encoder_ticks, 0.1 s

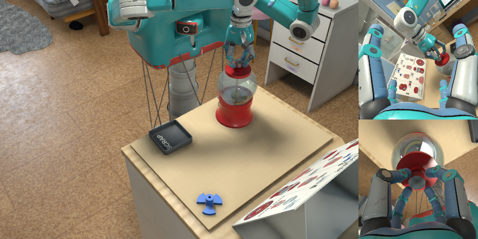R joints 120 42 -89 86 -60 87 51, 460 -74 240, 2 0 -100, -96 -26 -2, 36, tips 0 -24 123, 25 0 123, 0 25 123, -25 0 123. L joints 57 31 12 133 -95 80 -76, 374 118 410, 35 -93 -7, -94 -35 0, 126, tips 0 73 123, 73 0 123, 0 -73 123, -73 0 123. Torso joints 377. Camera 1170 -707 863, -64 37 -68, 53 85 -4
3415,2521,1031,3023,1370,3038,2626,36,0,-24,123,25,0,123,0,25,123,-25,0,123,2695,2402,2181,3556,963,2960,1180,126,0,73,123,73,0,123,0,-73,123,-73,0,123,377

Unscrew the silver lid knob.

3441,2522,991,3026,1397,3015,2903,36,0,-24,123,25,0,123,0,25,124,-25,0,123,2695,2402,2181,3556,963,2960,1181,126,0,73,123,73,0,123,0,-73,123,-73,0,123,377
